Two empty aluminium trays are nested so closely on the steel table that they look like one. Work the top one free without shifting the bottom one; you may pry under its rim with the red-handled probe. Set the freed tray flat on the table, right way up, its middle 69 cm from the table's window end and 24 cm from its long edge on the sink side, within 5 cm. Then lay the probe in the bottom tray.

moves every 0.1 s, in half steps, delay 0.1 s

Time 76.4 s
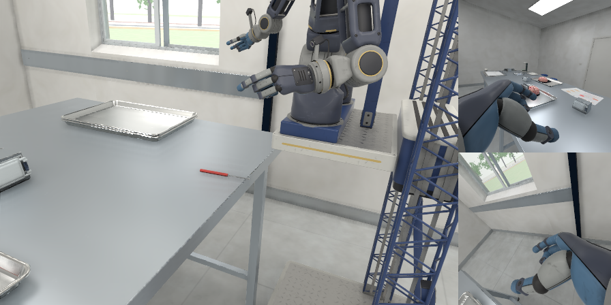C522 R505535636408538510524534591037t513505605i513572605m505536563r492534555e578447570 L512537418424549543560525576038t513496605i513428605m505464563r491466556e556452451

R448516492508504510500t500512500i500488500 L410514516507508477500t500487500i500512500
R443520491508504510500t500509500i500495500 L404514523507508477500t500490500i500505500
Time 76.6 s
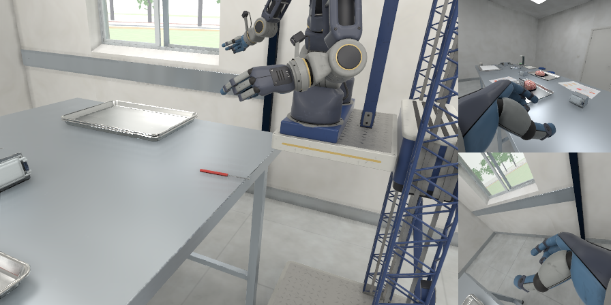C522 R499537635407534513524532591025t513512605i513564605m505536563r492534555e574449572 L503539420430554547564518575026t513489605i513436605m505464563r491466556e553451454

R440524486507504512500t500498500 L404514531507506479500t500502500
R439524481507506512500t501509498i501488497m500500499r500500499 L409514538507506479500t501492498i501512497m500500499r500500499
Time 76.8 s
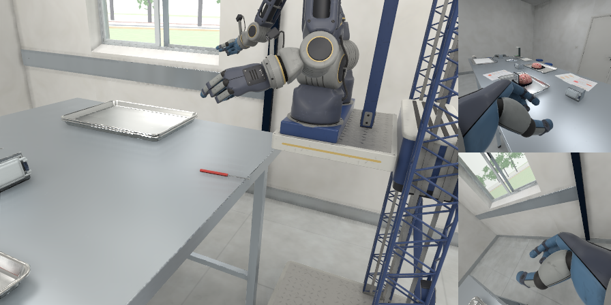C522 R492540634406530515525531592018t513518605i513561605m505536563r492534555e568451575 L492541423437558551568510573018t513483605i513439605m505464563r491466556e550450457

R441526480507506512500t500501500i500499500m500501500r500500501 L413514545507506481500t500497500i500502500m500499500
R442526476507504512500t501516496i501486496m500500499r500500499 L416514550506504483500t501485497i501512497m500500499r500500499
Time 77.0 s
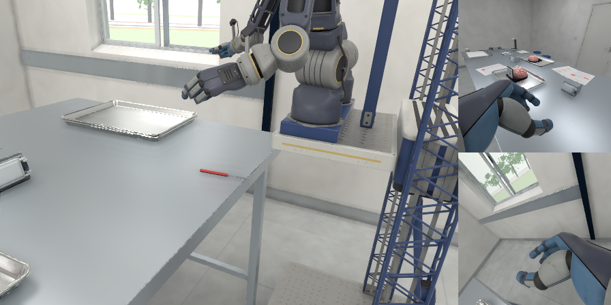C522 R485542632405525518525529592014t513519604i514555604m505536562r492534555e560455577 L481543428443562554570502571014t513481604i513445604m505464562r491466555e546450460

R442528474508504510500t499500500i499502501m500500501r500500501 L419516557504504482500t499501500i499497501m500500501r500501500
R443528470506504510500t499498501i499504501 L424518562504504482500t499503501i499496501r500500501
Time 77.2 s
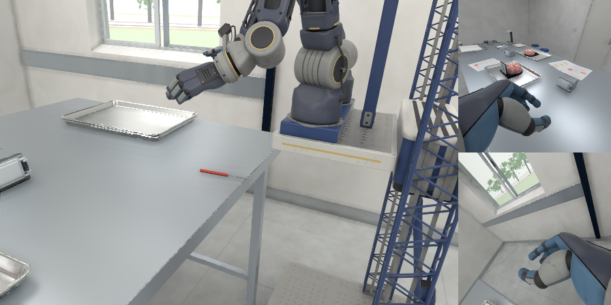C522 R478545629404521520525528593006t513525603i514551603m505537562r492534555e553459579 L472545434448564556571496570007t513475603i514448604m505464562r491466555e543450463

R446530469504504507500i499508502 L427518565504504482500
R445528471 L431520568504504484500
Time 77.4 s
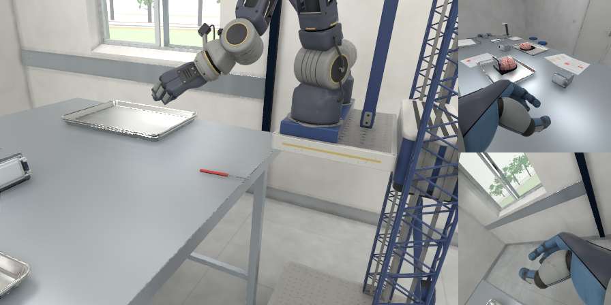C522 R473548627404518522526527593010t513523604i513555605m505536563r492534556e546464579 L466547439452566558572491569011t513478604i513445605m505464563r491466555e539450465

R443528472502502500500 L435522573504502484500e468508513
R442528474500502498500 L441522576502502484500i500499500
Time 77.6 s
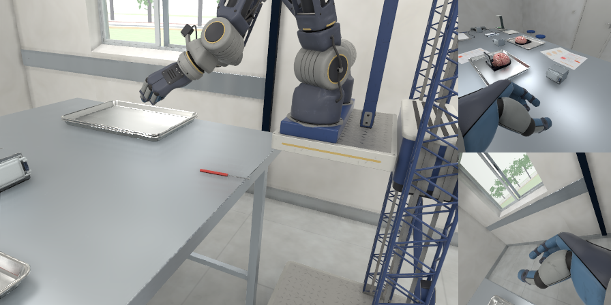C522 R465552623404516523527526593014t512520605i513558605m505536563r492534556e541468578 L456550449459569560572484568015t512481605i513442605m505464563r491466556e536451467

R443530478497500495500 L442524579501502486500
R443530480494498492500 L446526582501500488500
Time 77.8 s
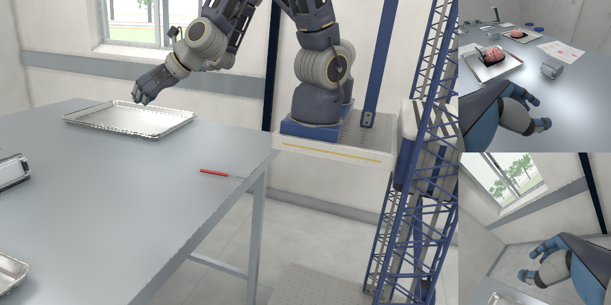C522 R458556621404518524528526593015t512520605i513558605m505536563r492534556e536472577 L449553458463571561571479567016t512481605i513442605m505464563r491466556e532452469

R443530480493498488500 L450528583501498488500
R444532483492498484500 L454528584501496488500
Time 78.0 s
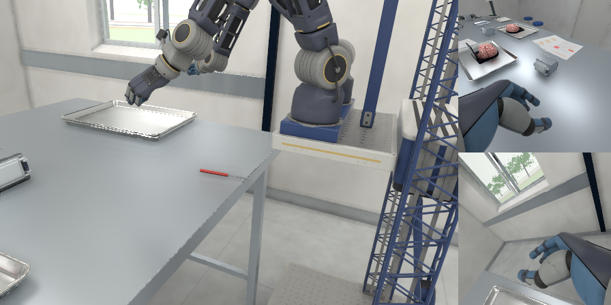C522 R451560619405522522528527592015t512520605i513558605m505536563r492534556e532476576 L443556467467572561570475567016t512481605i513441605m505464563r491466556e527454471

R446534483490496481500 L456528584501496488500
R450534486488494481500 L454530582500494490500
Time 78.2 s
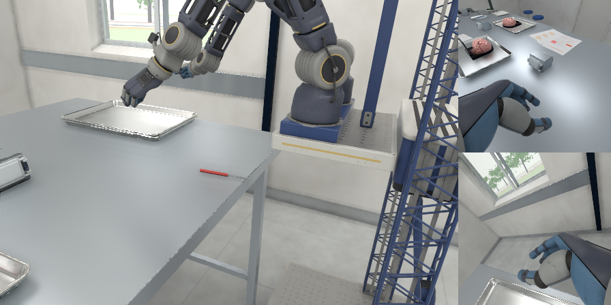C522 R445564617407529521529528591015t512520605i513558605m505536563r492534556e529479575 L438560477470573561568472568016t512481605i513441605m505464563r491466556e522456475

R454532487488494481500 L450532581498494491500
R460532488489496479500 L448532580497494493500
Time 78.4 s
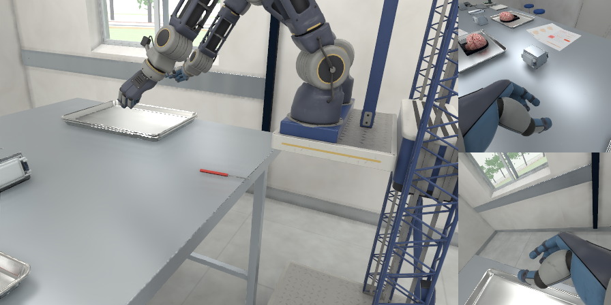C522 R439568615409537517529530591015t512520605i513558605m505536563r492534556e526482574 L433564486471575560565469570016t512481605i513441605m505464563r491466556e517458480

R463532489489496479500 L447530578499492494500
R467530492489496479500 L447530578499490496500
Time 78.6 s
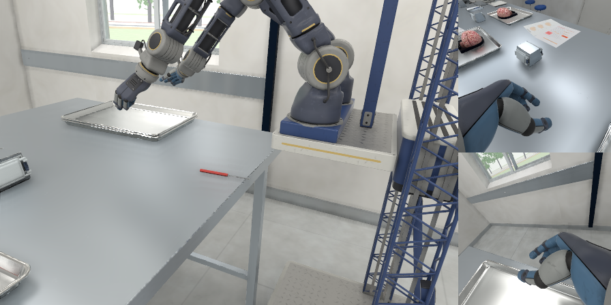C522 R435572614412545514530532590015t512520605i513558605m505536563r492534556e524485573 L427567495472576559562468571016t512481605i513441605m505464563r491466556e512462486

R469530493489494479500 L445532575497488495500
R469530491488494481500 L445534575497488497500
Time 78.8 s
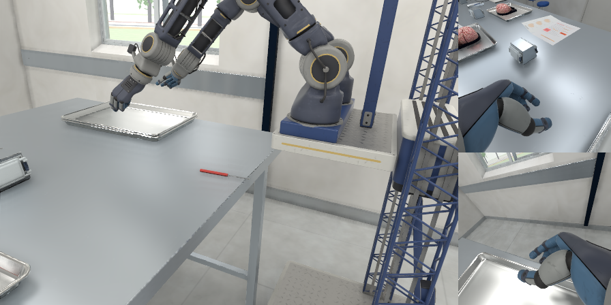C522 R431576613415552510532534589015t512520605i513558605m505536563r492534556e521488573 L420571504471577557559467574016t512481605i513441605m505464563r491466556e507466493

R471528491490496481500 L445536575499488498500
R475526494490496481500 L447536576498488500500
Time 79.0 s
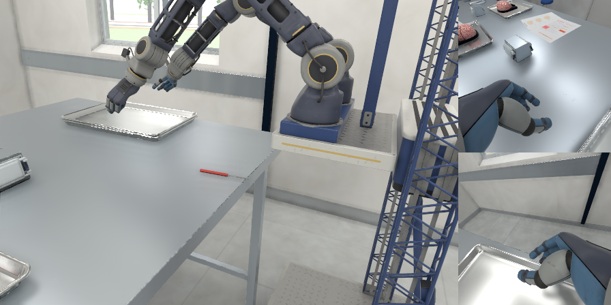C522 R427580612419559506532535588015t512520605i513558605m505536563r492534556e520492574 L414575512470578555555467577016t512481605i513441605m505464563r491466556e502472501

R479526495490494481500 L447536576496488499500
R481524493492494484500 L450536574496488499500
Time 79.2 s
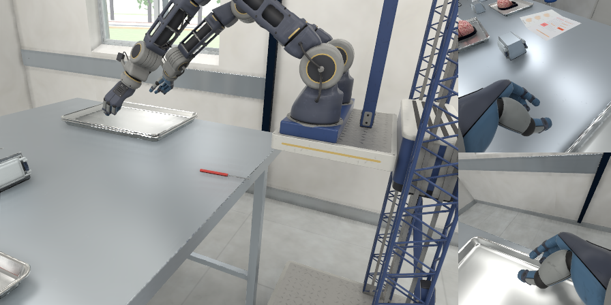C522 R424583611424565502533536587015t512520605i513558605m505536563r492534556e518496577 L408580521468579553551467580016t512481605i513441605m505464563r491466556e498478507

R483520494493496486500 L455534568498486500500
R484518496493496488500 L461532561500488502500
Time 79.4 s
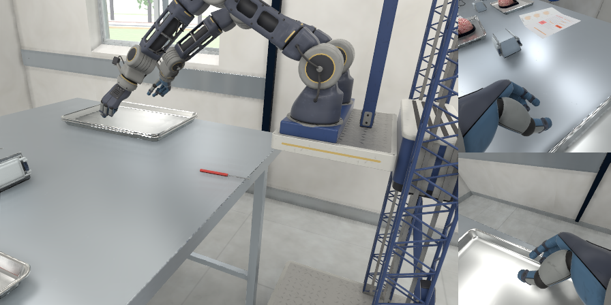C522 R423586610427568499534537587015t512520605i513558605m505536563r492534556e517501579 L403583527466579551548468582016t512481605i513441605m505464563r491466556e494486512

R486516497492496490500 L465528553500490502500
R487514495494498490500 L471524546500490502500
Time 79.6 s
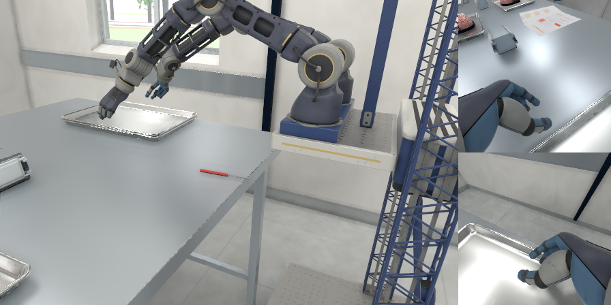C522 R420589610431572495534538586015t512520605i513558605m505536563r492534556e516506581 L397588536463580548543468585016t512481605i513441605m505464563r491466556e491493517

R490512498496498491500 L474520539500492502500
R492510498497498493500 L480516532498494500500e483550504
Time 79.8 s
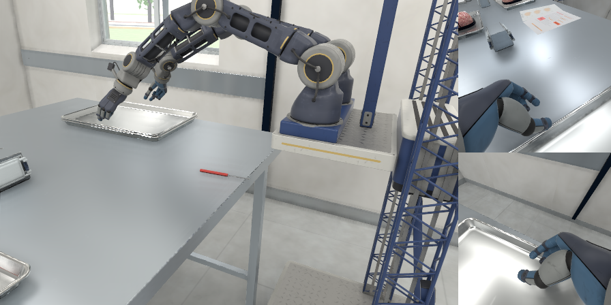C522 R419590609433574494535539585015t512520605i513558605m505536563r492534556e515510582 L395590540462579547540468586016t512481605i513441605m505464563r491466556e490500520

R494508499497498495500 L483512527500496500500e484544498
R497504495497498495500 L488506516e491530502
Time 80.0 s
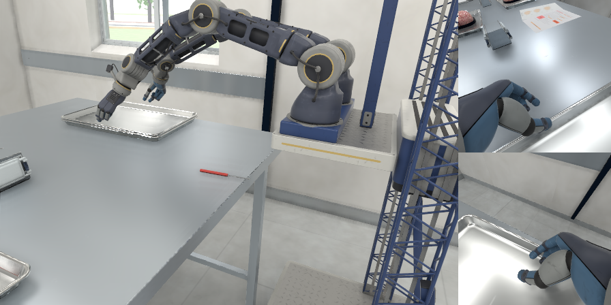C522 R418592609436576492536539585015t512520605i513558605m505536563r492534556e514513582 L392593544461580545538469587016t512481605i513441605m505464563r491466556e488505521

R500500498 L499502506500498500500e495514503
hold
